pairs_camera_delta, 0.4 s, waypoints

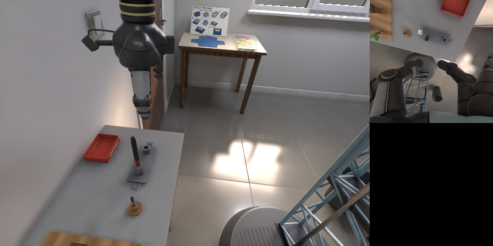R -93 -47 438, -6 78 63, -11 -63 77, 31, tips 0 -30 175, 30 123 158, 0 24 177, -30 123 158. Camera 1353, 4 -77 -64

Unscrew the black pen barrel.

position x=-15 y=+22 z=+1 rotation rx=-1.2 ry=+28.1 rz=+22.1 grip=+8 thumb thumb_x=+0 thumb_y=-3 thumb_z=+1 index index_x=+0 index_y=+2 index_z=-1 middle middle_x=+0 middle_y=+6 middle_z=+1 ring ring_x=+0 ring_y=+2 ring_z=-1
